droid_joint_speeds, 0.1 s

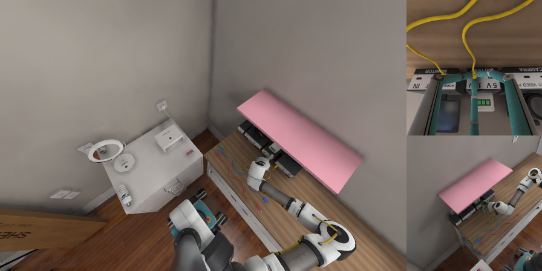R joints 100 26 -122 116 29 -76 56, 685 -24 803, 73 -5 -69, 40 84 37, 12, tips 0 -10 198, 12 4 198, -11 7 200. Torso joints 253. Base. Camera 129 43 1758, 30 36 -88, 76 -65 0

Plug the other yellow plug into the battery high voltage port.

[0.00, 0.00, 0.00, 0.01, 0.00, -0.01, 0.00, 0.85, 0.000, 0.010, 0.000, 0.011, 0.009, 0.000, 0.000, 0.000, 0.000, 0.000, 0.000, 0.000, 0.00]
